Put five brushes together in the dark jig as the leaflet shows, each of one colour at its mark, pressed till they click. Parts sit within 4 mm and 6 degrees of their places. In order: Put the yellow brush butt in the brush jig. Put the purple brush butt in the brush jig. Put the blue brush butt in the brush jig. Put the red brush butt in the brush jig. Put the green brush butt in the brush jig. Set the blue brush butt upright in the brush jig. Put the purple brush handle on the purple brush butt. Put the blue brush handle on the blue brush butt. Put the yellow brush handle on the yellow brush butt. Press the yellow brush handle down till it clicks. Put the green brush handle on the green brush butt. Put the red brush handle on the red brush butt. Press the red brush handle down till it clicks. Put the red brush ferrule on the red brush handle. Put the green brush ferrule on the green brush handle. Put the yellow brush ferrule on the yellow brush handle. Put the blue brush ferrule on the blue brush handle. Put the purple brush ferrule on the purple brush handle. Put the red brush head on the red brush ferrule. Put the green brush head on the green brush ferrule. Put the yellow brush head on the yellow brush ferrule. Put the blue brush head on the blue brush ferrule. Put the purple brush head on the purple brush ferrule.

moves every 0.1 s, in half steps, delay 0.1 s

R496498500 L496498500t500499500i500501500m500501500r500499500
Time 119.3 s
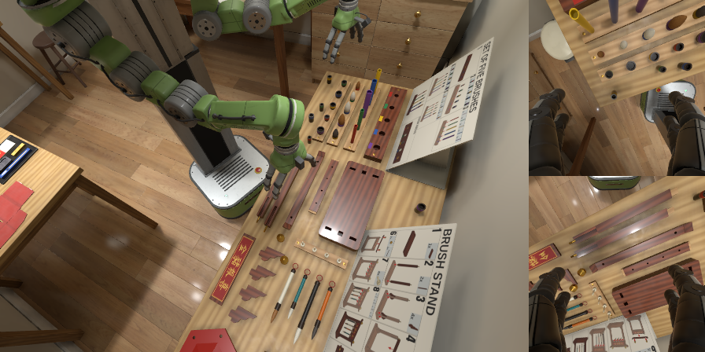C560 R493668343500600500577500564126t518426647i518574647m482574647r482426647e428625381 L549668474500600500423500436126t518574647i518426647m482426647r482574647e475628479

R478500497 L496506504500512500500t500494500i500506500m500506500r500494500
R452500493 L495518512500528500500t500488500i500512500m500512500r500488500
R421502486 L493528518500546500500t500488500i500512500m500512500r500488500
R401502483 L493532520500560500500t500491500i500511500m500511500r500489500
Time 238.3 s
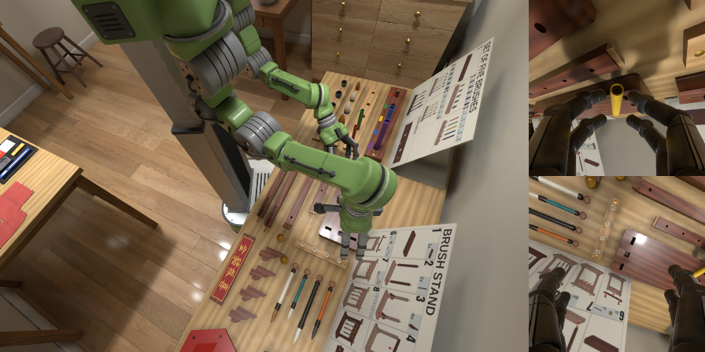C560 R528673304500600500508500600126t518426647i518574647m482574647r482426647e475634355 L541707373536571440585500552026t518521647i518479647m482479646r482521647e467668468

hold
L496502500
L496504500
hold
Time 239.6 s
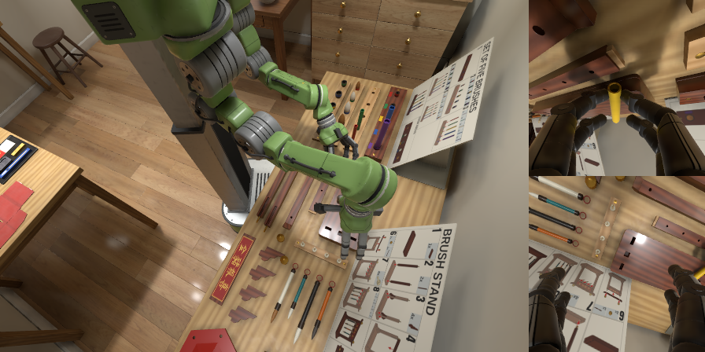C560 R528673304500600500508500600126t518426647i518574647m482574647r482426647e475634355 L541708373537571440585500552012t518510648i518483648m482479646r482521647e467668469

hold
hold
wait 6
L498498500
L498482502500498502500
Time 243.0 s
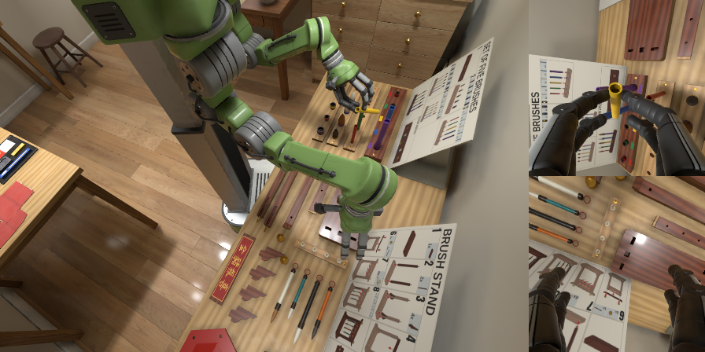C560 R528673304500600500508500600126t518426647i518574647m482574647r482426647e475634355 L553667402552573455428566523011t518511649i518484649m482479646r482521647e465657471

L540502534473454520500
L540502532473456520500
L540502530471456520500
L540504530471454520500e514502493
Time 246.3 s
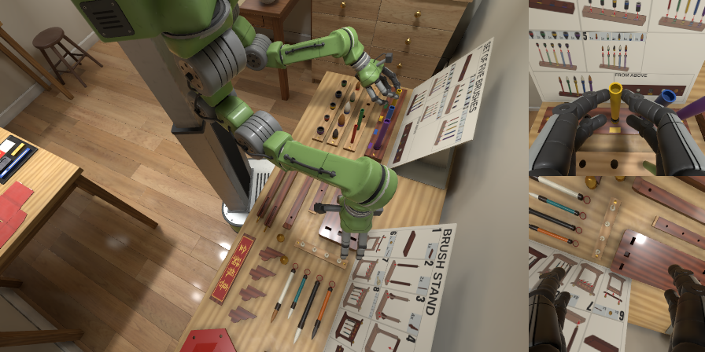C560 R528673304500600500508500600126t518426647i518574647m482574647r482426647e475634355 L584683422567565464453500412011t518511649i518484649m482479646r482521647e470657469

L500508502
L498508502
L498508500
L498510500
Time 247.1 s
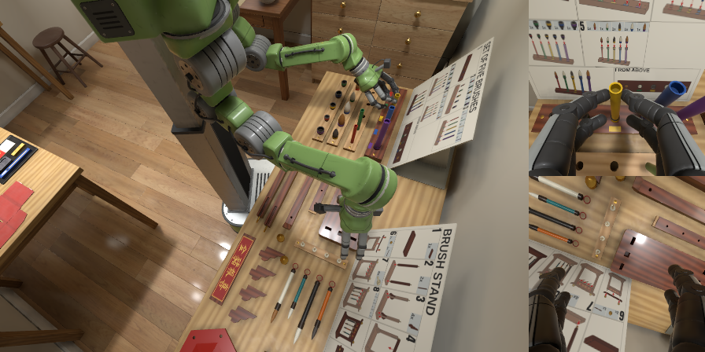C560 R528673304500600500508500600126t518426647i518574647m482574647r482426647e475634355 L584687422567565464453500412011t518511649i518484649m482479646r482521647e469659469

Lt500495498i500510497
L498498500t500498499i500503499
Lt500501500i500499500
Lt500501500i500498500m500498500r500502500
Lt500502500i500498500m500497500r500503500
Lt500502500i500498500m500496500r500504500
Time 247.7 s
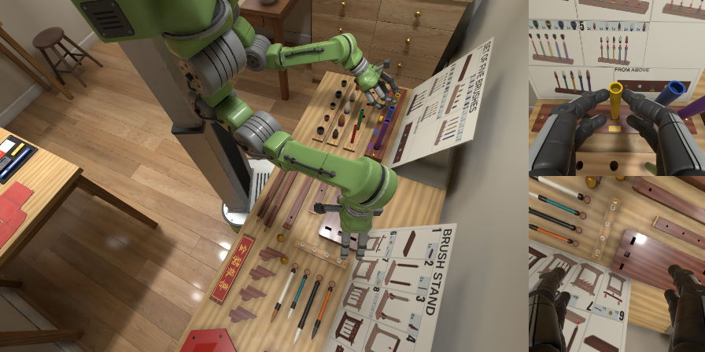C560 R528673304500600500508500600126t518426647i518574647m482574647r482426647e475634355 L583687422567565464453500412015t518513649i518483649m482478646r482522647e469659469

Lt500506499i500495499m500494500r500506500
L496496502t500513498i500491498m500489500r500510500
L486486509t500513498i500491498m500489500r500510500
L475472515t500508498i500494499m500493500r500506500
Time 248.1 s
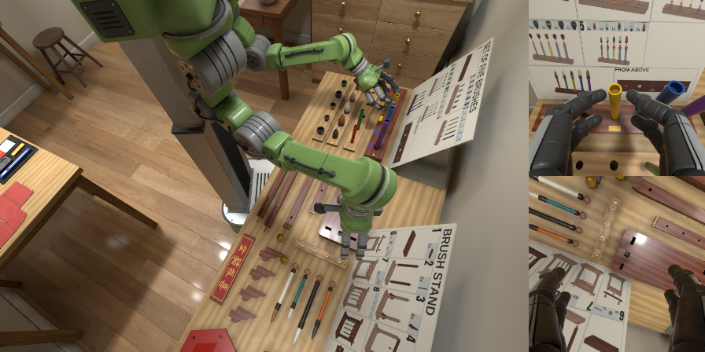C560 R528673304500600500508500600126t518426647i518574647m482574647r482426647e475634355 L583687422567565464453500412029t518522648i518477647m482470647r482529647e469659469

L473454516502502500500m500499500r500501500
L477444513508508498500m500502500r500498500
L483456513524520497500m500504500r500496500
L485478517540534496500m500505500r500495500
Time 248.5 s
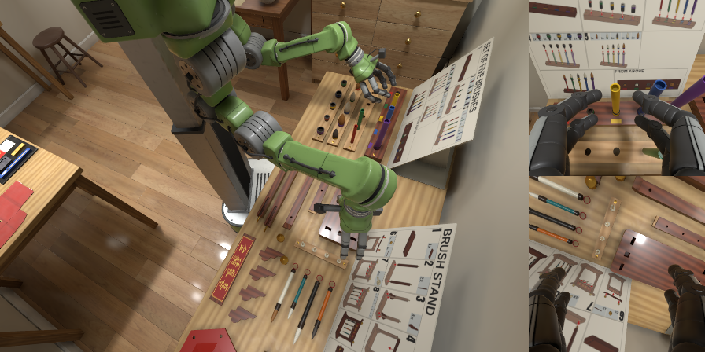C560 R528673304500600500508500600126t518426647i518574647m482574647r482426647e475634355 L578678425567565465450504414038t518527646i518473647m482467646r482532647e466657471

L487488517546542495500m500505500r500495500
L487492517548546495500i500501500m500505500
L487492515548548495500m500503500
L487492515546550495500
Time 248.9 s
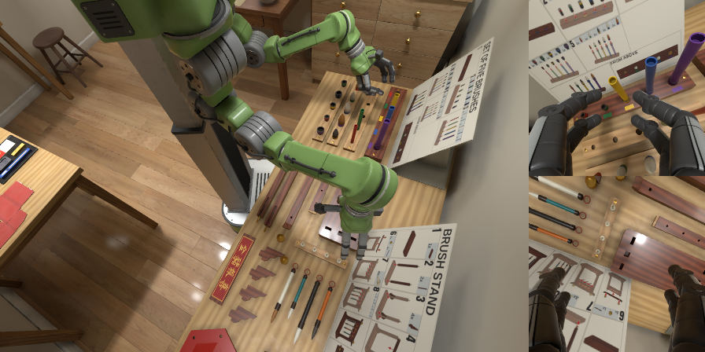C560 R528673304500600500508500600126t518426647i518574647m482574647r482426647e475634355 L575676428559574469428531438038t518527646i518473647m482472646r482527647e468655470

L487492515544552498500
L489490513542552498500
L489490511542552498500
L492492508540554500500
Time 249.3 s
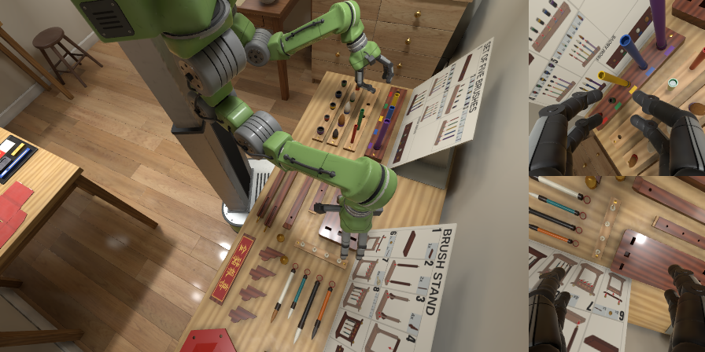C560 R528673304500600500508500600126t518426647i518574647m482574647r482426647e475634355 L573675431550582473414547481037t518527646i518474647m482473646r482527647e473653468

L502492502538556500500
L514492497536556502500
L522492491534556502500
L527492488534558502500
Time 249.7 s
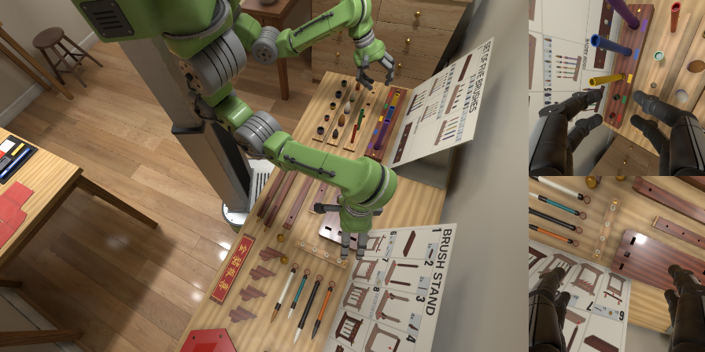C560 R528673304500600500508500600126t518426647i518574647m482574647r482426647e475634355 L574673431540589478416545529037t518527646i518474647m482473646r482527647e480650466

L527494486532560504500
L527494486530560504500
L525494487526560505500
L525494485526560505500
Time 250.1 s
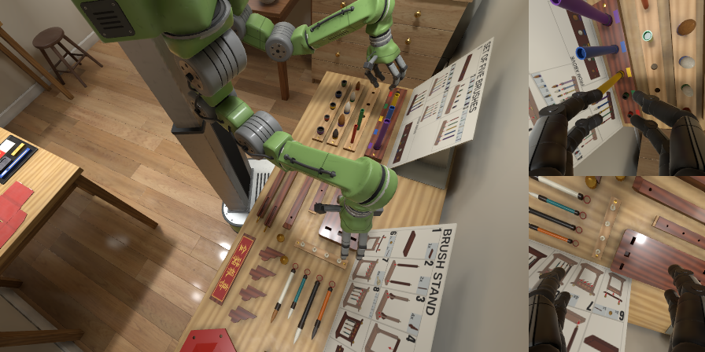C560 R528673304500600500508500600126t518426647i518574647m482574647r482426647e475634355 L580673428529594484437532570037t518527646i518474647m482473646r482527647e493645461

L525496483524562507500
L525498483523562509500
L523498483521564509500
L523498483519564509500
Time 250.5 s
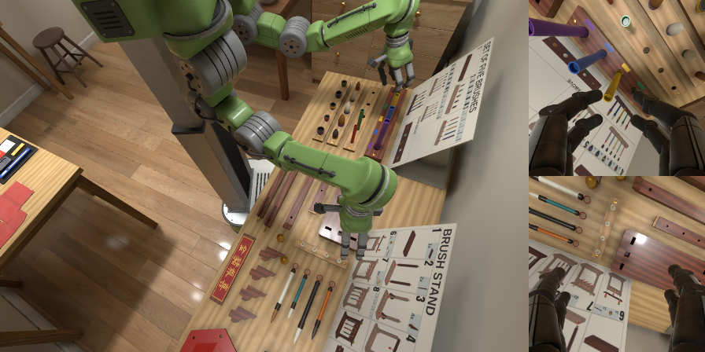C560 R528673304500600500508500600126t518426647i518574647m482574647r482426647e475634355 L585672424518598490473515595037t518527646i518474647m482473646r482527647e505640456

L521498481517564509500
L519498481515564511500
L517500483513562511500
L517502485511558511500
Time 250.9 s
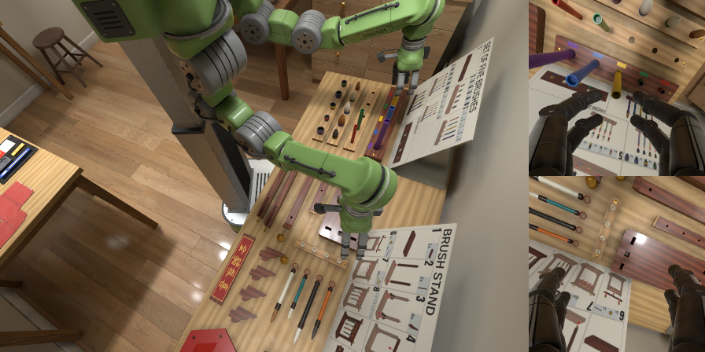C560 R528673304500600500508500600126t518426647i518574647m482574647r482426647e475634355 L589672421508600495513504599037t518527646i518474647m482473646r482527647e515633451

L511508489506546508500
L506510494504530506500
L500508498502514502500
hold
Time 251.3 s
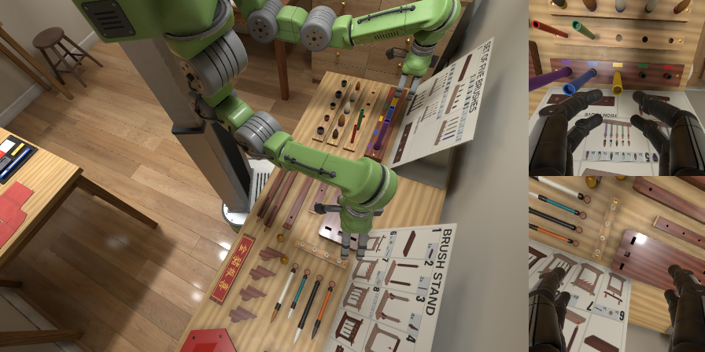C560 R528673304500600500508500600126t518426647i518574647m482574647r482426647e475634355 L592674418499600500546500589037t518527646i518474647m482473646r482527647e522629447

hold
hold
L498520504
L498538504
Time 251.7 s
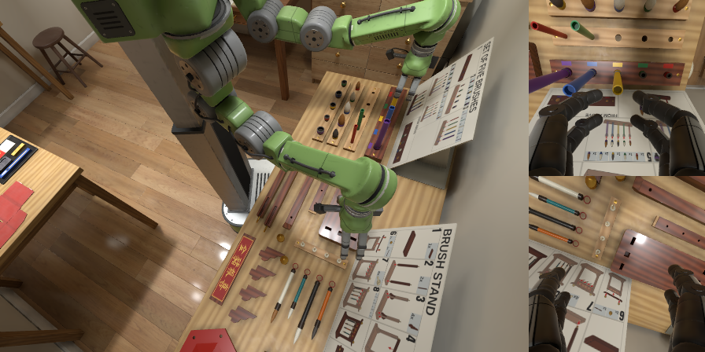C560 R528673304500600500508500600126t518426647i518574647m482574647r482426647e475634355 L592675418500600500546500589037t518527646i518474647m482473646r482527647e522629447

L496542504
L498532502
L498520502
hold
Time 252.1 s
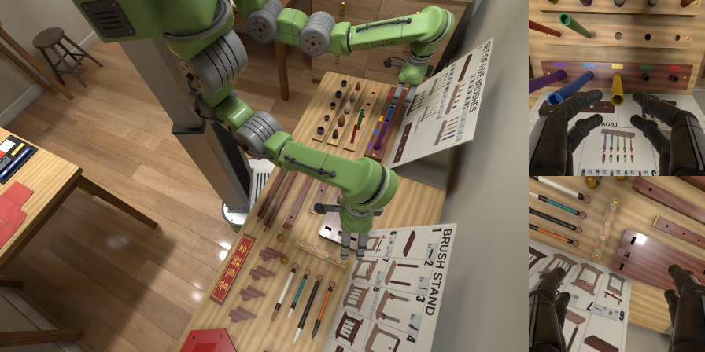C560 R528673304500600500508500600126t518426647i518574647m482574647r482426647e475634355 L592683418500600500546500589037t518527646i518474647m482473646r482527647e521633447

hold
hold
L498500502t500495500i500506500m500505500r500494500
Lt500489500i500512500m500511500r500488500
L498500502t500488500i500513500m500512500r500488500
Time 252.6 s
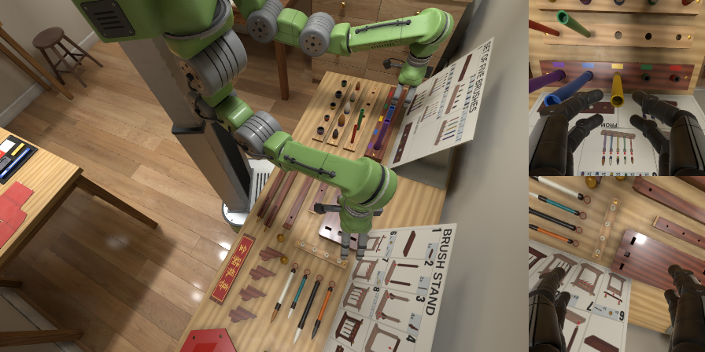C560 R528673304500600500508500600126t518426647i518574647m482574647r482426647e475634355 L592683418500600500546500589033t518525646i518476647m482475646r482525647e521634447

Lt500488500i500508500m500512500r500488500
Lt500495500i500506500m500505500r500494500
Lt500499500i500502499r500498499
Lt500488494i500522490m500517492r500483491
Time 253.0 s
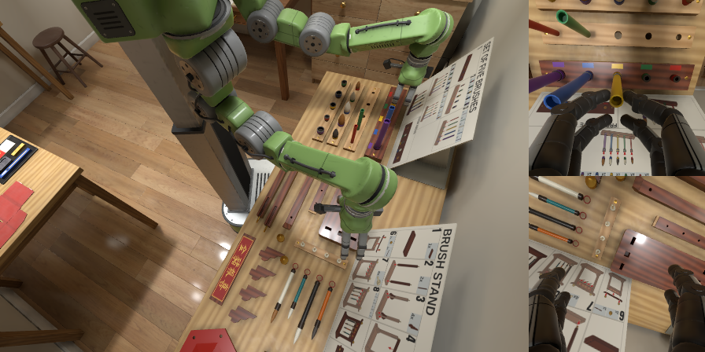C560 R528673304500600500508500600126t518426647i518574647m482574647r482426647e475634355 L592683418500600500546500589013t518514647i518485648m482487647r482513647e521634447

Lt500476487i500536478m500532481r500468480
Lt500471482i500542471m500537474r500463474
Lt500471482m500531477r500469478
Lt500469482i500543470m500533476r500467477
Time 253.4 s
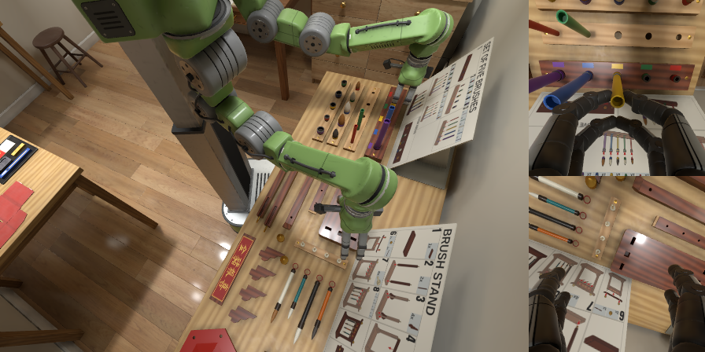C560 R528673304500600500508500600126t518426647i518574647m482574647r482426647e475634355 L592684418500600500546500589009t518513646i518488646m482495643r482504642e521634447

Lt500468480i500545467m500535473r500465474
Li500546465m500536472r500465473
Lt500468479
L498496502
L498494502
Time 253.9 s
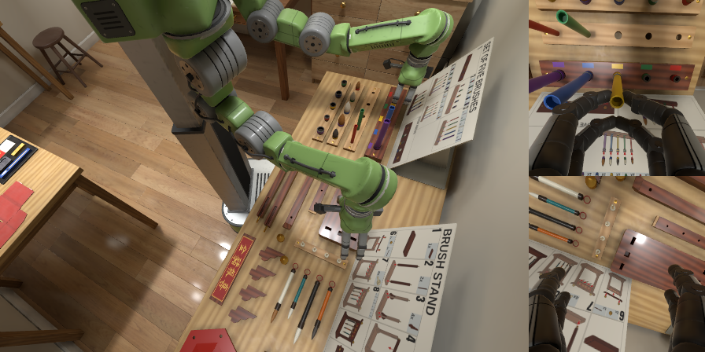C560 R528673304500600500508500600126t518426647i518574647m482574647r482426647e475634355 L592684418500600500546500589009t518512645i518487646m482495643r482504642e521634447

L498496502
L498500502
L498502502
L496502502
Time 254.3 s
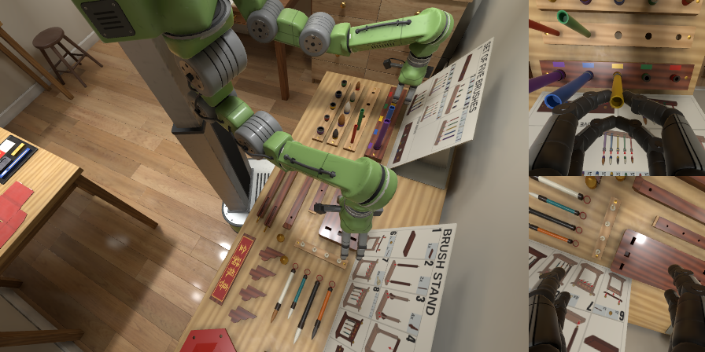C560 R528673304500600500508500600126t518426647i518574647m482574647r482426647e475634355 L592683418500600500546500589009t518512645i518487646m482495643r482504642e521634447

L496508502
L496512502
L496514504
L496518504
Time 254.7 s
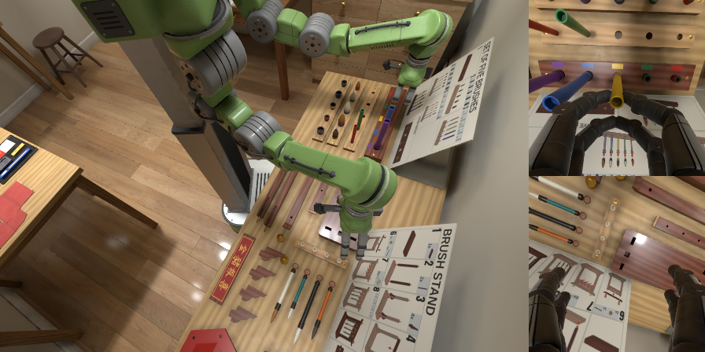C560 R528673304500600500508500600126t518426647i518574647m482574647r482426647e475634355 L592684418500600500546500589009t518512645i518487646m482495643r482504642e521634447

L496518504
L496516504
L498506504
L498498502
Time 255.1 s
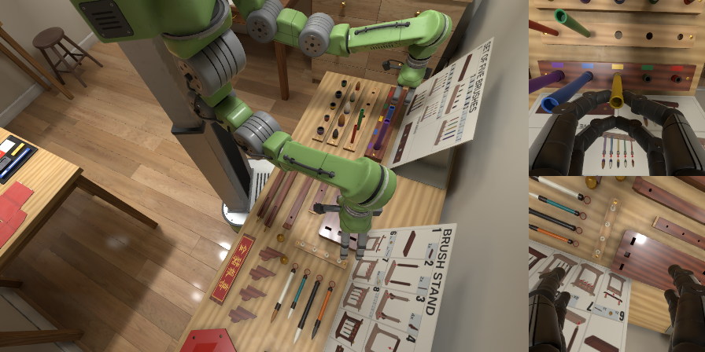C560 R528673304500600500508500600126t518426647i518574647m482574647r482426647e475634355 L592685418500600500546500589009t518512645i518487646m482495643r482504642e521634447

L498496502
hold
hold
Lt500475487i500538477m500529481r500472481
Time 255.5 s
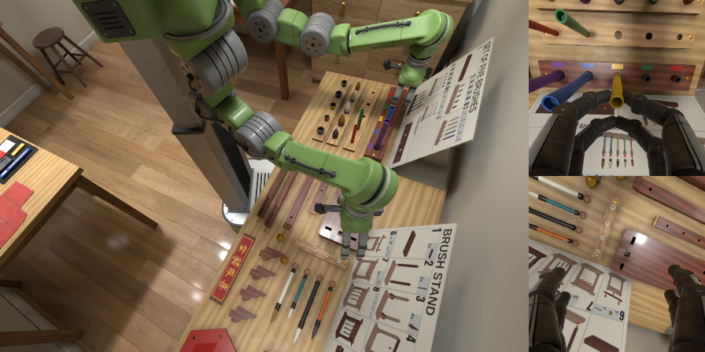C560 R528673304500600500508500600126t518426647i518574647m482574647r482426647e475634355 L592684418500600500546500589009t518512645i518487646m482495643r482504642e521634447

L498496502t500491496i500515494m500511495r500489495
Lt500501500i500500501m500500501r500500501
Li500499500m500499500r500501500
L498498502t500501499i500498499m500499499r500501499
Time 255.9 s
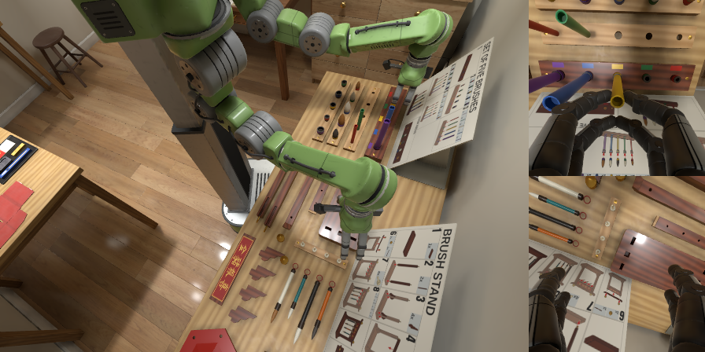C560 R528673304500600500508500600126t518426647i518574647m482574647r482426647e475634355 L592684418500600500546500589012t518514646i518486647m482493644r482505643e521634447

Lt500501499i500498499m500499499r500502499
Lt500505499i500494499m500493500r500508500
L498492502t500512501i500489500m500486502r500515503
L498472502t500510501i500491500m500486502r500516503
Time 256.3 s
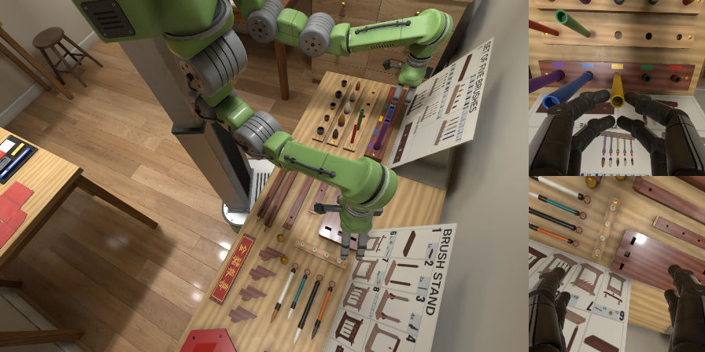C560 R528673304500600500508500600126t518426647i518574647m482574647r482426647e475634355 L592684418500600500546500589019t518517645i518482646m482489644r482510643e521634447

L496452502t500506502i500494501m500489503r500512503
L484444501r500507502
L470448498500496500500m500497501
L448462495500492500500m500498500e466498502
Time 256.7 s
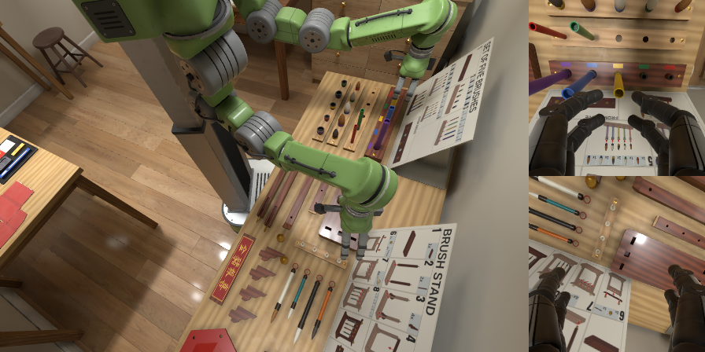C560 R528673304500600500508500600126t518426647i518574647m482574647r482426647e475634355 L590675418500600500546500589036t518526647i518474647m482476647r482524646e521630447

Re502502500 L429476492500486500500r500501500e450502505
L415498491500482502500r500501500
L413516493500482502500
L423538492500484502500
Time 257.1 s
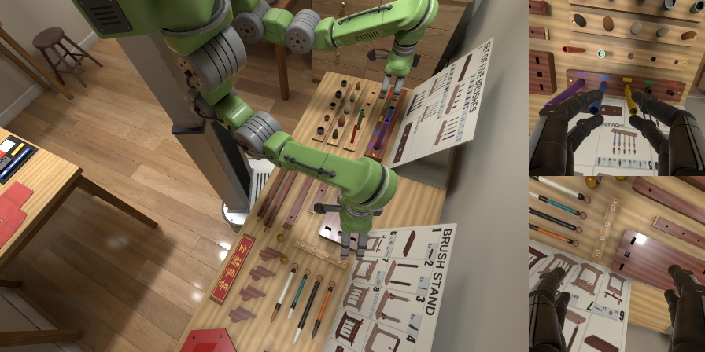C560 R528673304500600500508500600126t518426647i518574647m482574647r482426647e475634355 L576671416501600500537500593035t518526647i518474647m482475647r482525647e511631449

L438552493500488502500
L458570496500492502500
L474578497500496502500
L486570501
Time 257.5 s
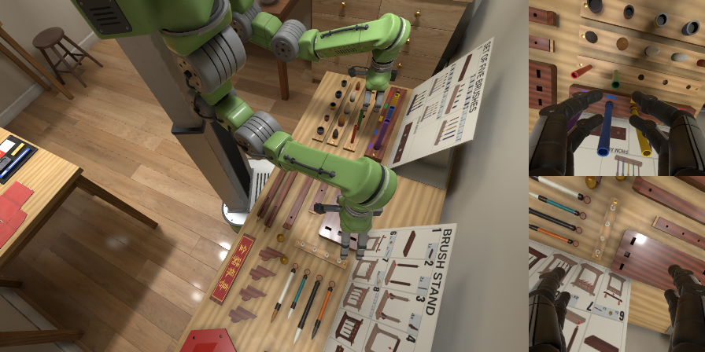C560 R528673304500600500508500600126t518426647i518574647m482574647r482426647e475634355 L565683414501600500529500596035t518526647i518474647m482475647r482525647e500638451

L494554502
L498528502
L498508502
hold
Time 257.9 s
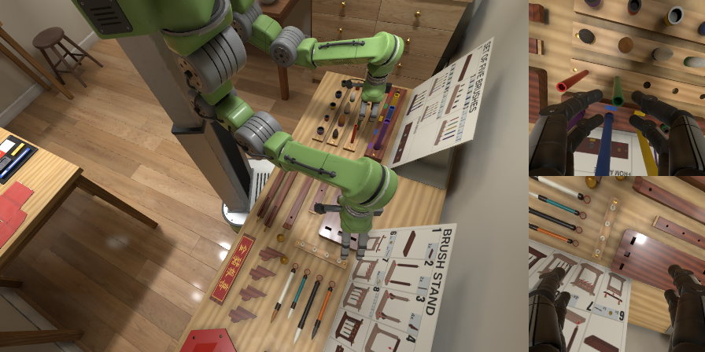C560 R528673304500600500508500600126t518426647i518574647m482574647r482426647e475634355 L564692414500600500529500596035t518526647i518474647m482475647r482525647e498644452

hold
L498500502t501496500i500503500m500503500r500497500
L500502502t501491500i500509500m500508500r500491500
L500502502t500487500i500512500m500512500r500488500
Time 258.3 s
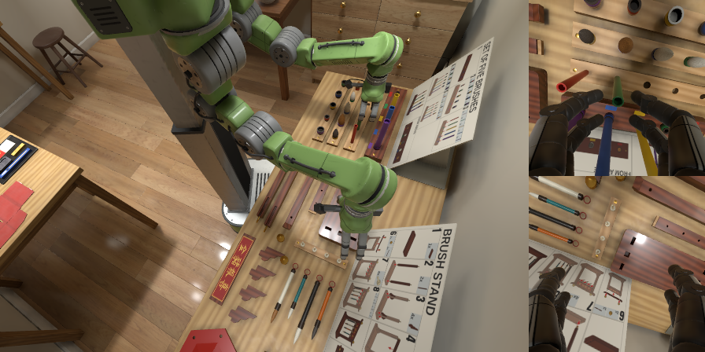C560 R528673304500600500508500600126t518426647i518574647m482574647r482426647e475634355 L564693414500600500529500596032t518524647i518475647m482476647r482524647e498644452

Lt500491500i500512500m500512500r500488500
Lt500494500i500506500m500505500r500494500
Lt500498500m500502500r500498500
Lt500490495i500513494m500512494r500488494
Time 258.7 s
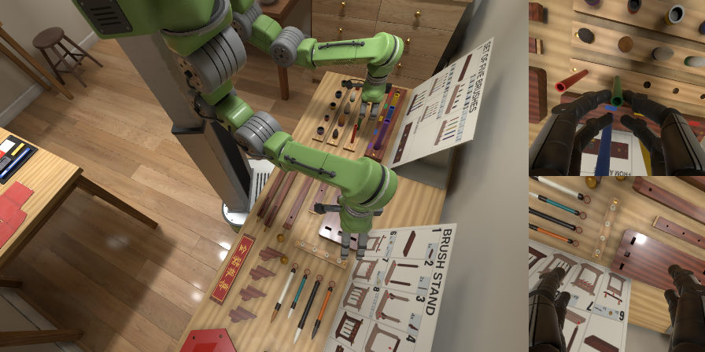C560 R528673304500600500508500600126t518426647i518574647m482574647r482426647e475634355 L564693414500600500529500596012t518513647i518486647m482487647r482513647e498644452

Lt500482491i500525487m500523488r500477488
L498498502t500480490i500528485m500525487r500475486
hold
Lt500480490i500529484m500520489r500479488
L498496502
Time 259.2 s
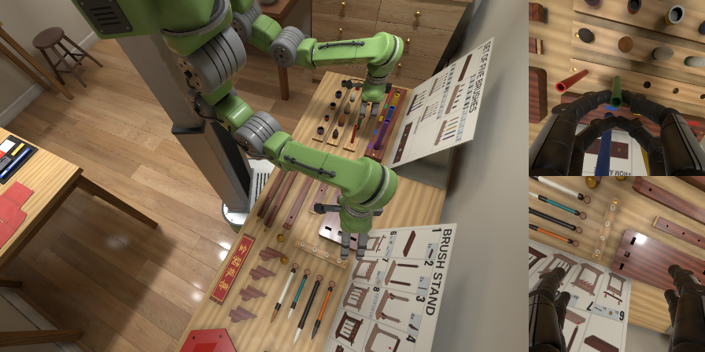C560 R528673304500600500508500600126t518426647i518574647m482574647r482426647e475634355 L564693414500600500529500596008t518511646i518487646m482495643r482505643e498644452

L498484502t500481490m500519489r500480488
L498468502i500528485r500481489
L502446506t500482491i500527486m500518490
L511432509500502502500
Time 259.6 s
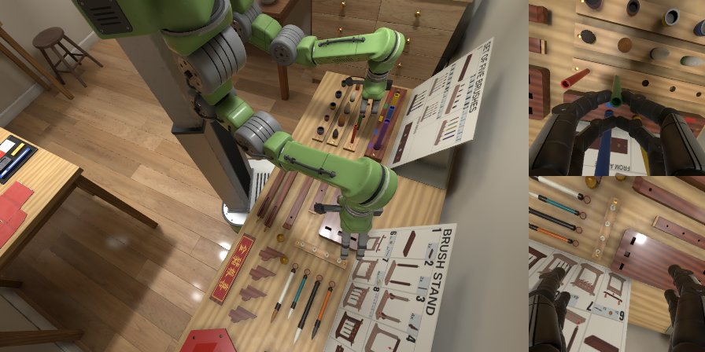C560 R528673304500600500508500600126t518426647i518574647m482574647r482426647e475634355 L564689414501600500529500596008t518511646i518487646m482495643r482505643e498643452

L525430515
L539440522500504500500
L556456533500508500500
L570472540500512500500r500482490
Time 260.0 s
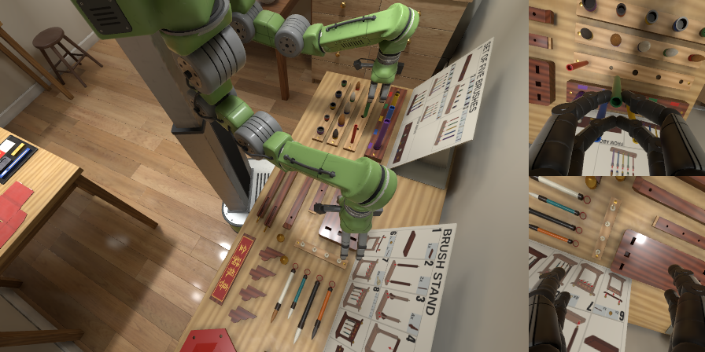C560 R528673304500600500508500600126t518426647i518574647m482574647r482426647e475634355 L570676418500600500531500595008t518511646i518487646m482495643r482505643e503635451

L581490546500514500500e564476504
L585504547500516498500e564482506
Re502500498 L583514548500516498500e563490509
L577520544500514498500
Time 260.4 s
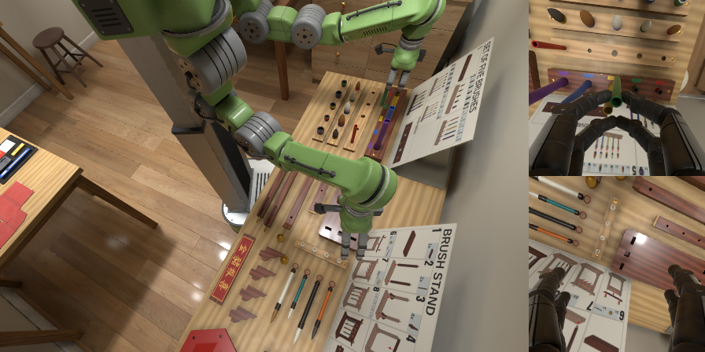C560 R528673304500600500508500600126t518426647i518574647m482574647r482426647e475634355 L587674427499600500541500591008t518511646i518487646m482495643r482505643e515629452

L562520537
L544516528500504496500
L521510515
hold
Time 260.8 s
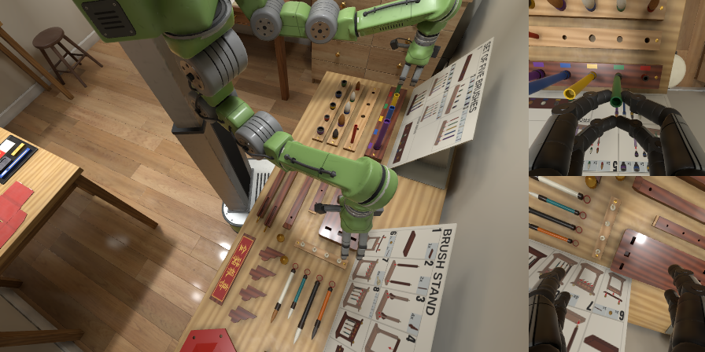C560 R528673304500600500508500600126t518426647i518574647m482574647r482426647e475634355 L599678433499600500546500589008t518511646i518487646m482495643r482505643e526628454

hold
hold
hold
hold
hold
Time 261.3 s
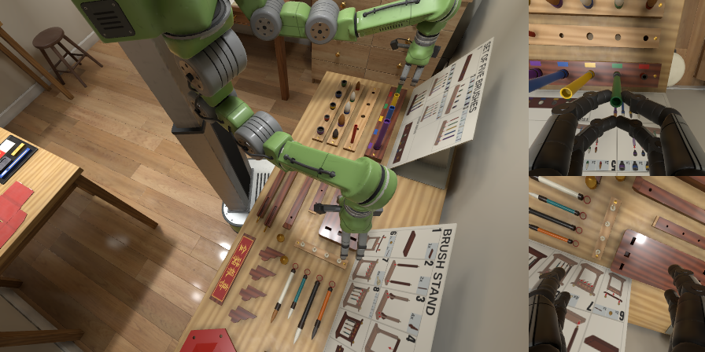C560 R528673304500600500508500600126t518426647i518574647m482574647r482426647e475634355 L600679433500600500546500589008t518511646i518487646m482495643r482505643e526628454

L498500500
L498500500
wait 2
L498512504498502500500
L498522504
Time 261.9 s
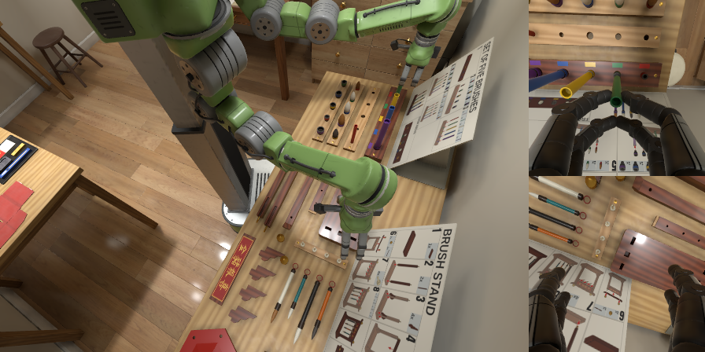C560 R528673304500600500508500600126t518426647i518574647m482574647r482426647e475634355 L600679433500600500546500589008t518511646i518487646m482495643r482505643e526628454

L496524504498500500500
L498516502
L498514502
L498508500
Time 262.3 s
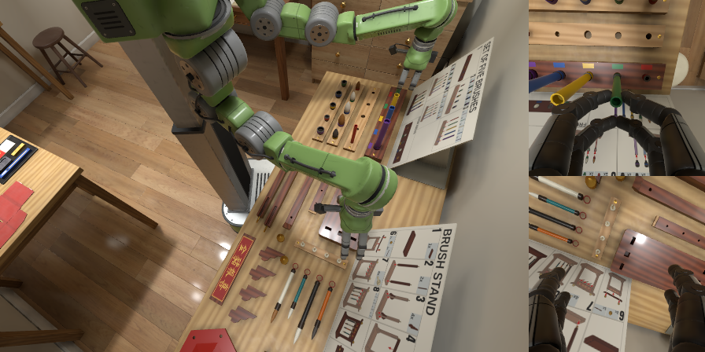C560 R528673304500600500508500600126t518426647i518574647m482574647r482426647e475634355 L600683433500600499547501589008t518511646i518487646m482495643r482505643e526631454

L498504500
hold
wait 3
L496498502
hold
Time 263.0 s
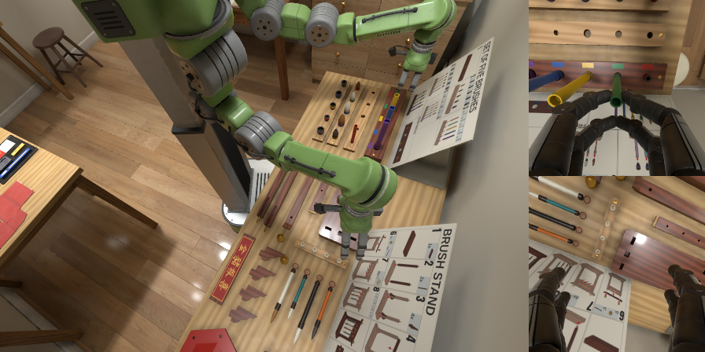C560 R528673304500600500508500600126t518426647i518574647m482574647r482426647e475634355 L600685433500600499546501589008t518511646i518487646m482495643r482505643e526631454

hold
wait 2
L498500504t500474485i500538475m500528481r500471480
Lt500469479i500544466m500535473r500465472
L498502502t500467478i500546465m500536472r500463471
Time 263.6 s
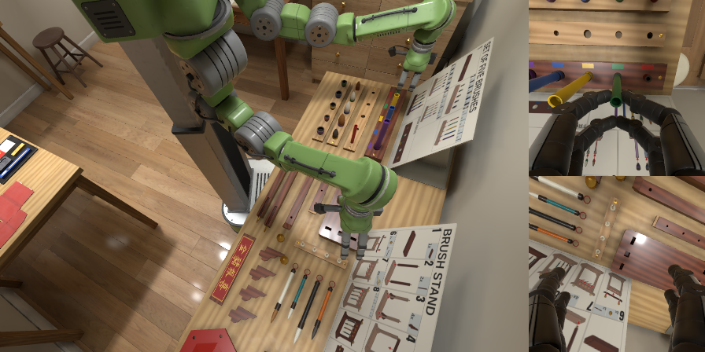C560 R528673304500600500508500600126t518426647i518574647m482574647r482426647e475634355 L600685433500600499546501589007t518511646i518487646m482495643r482505643e525631454

Lm500536472
L496502502t500468479
L496502502500498500500
L496508502
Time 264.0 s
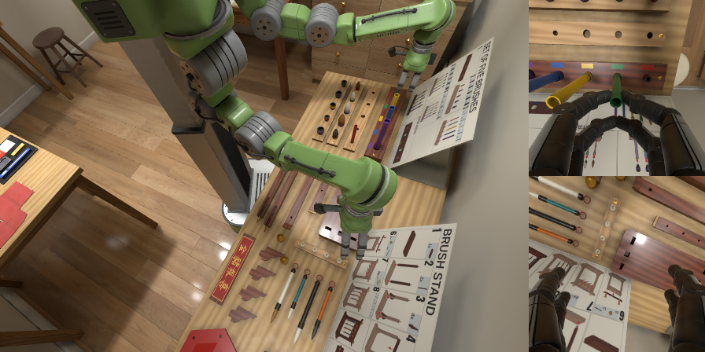C560 R528673304500600500508500600126t518426647i518574647m482574647r482426647e475634355 L600685433500600499546501589007t518510645i518488646m482495642r482504643e525632454

L496512502
L496516502
L496520502
hold
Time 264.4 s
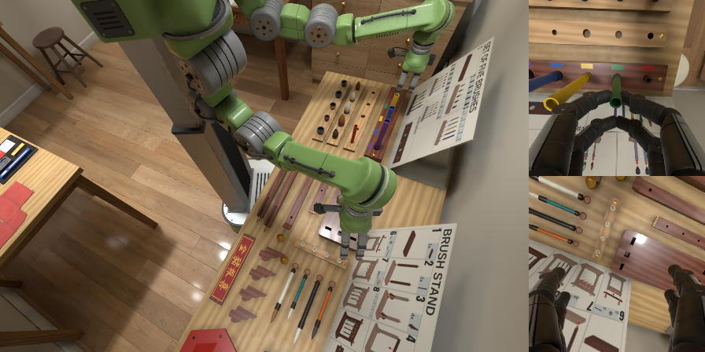C560 R528673304500600500508500600126t518426647i518574647m482574647r482426647e475634355 L599686433500600499546501589007t518510645i518487645m482495642r482504643e525632454

hold
L496508502
L496500502
L496498502
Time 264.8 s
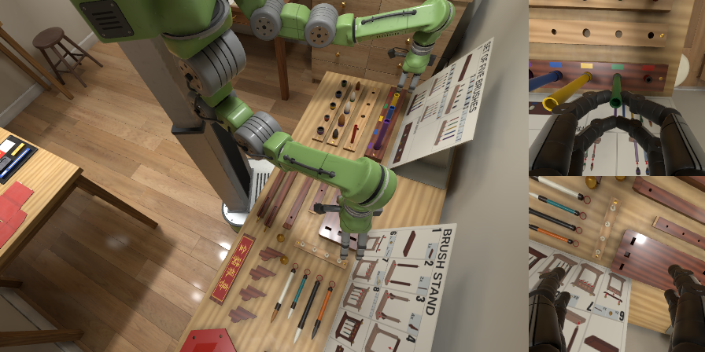C560 R528673304500600500508500600126t518426647i518574647m482574647r482426647e475634355 L600686433500600499546501589006t518510645i518487645m482495642r482504643e526632454

hold
hold
L496498502t500475486i500537477m500529481r500471480
L498498502t500491496i500514494m500511495r500489495
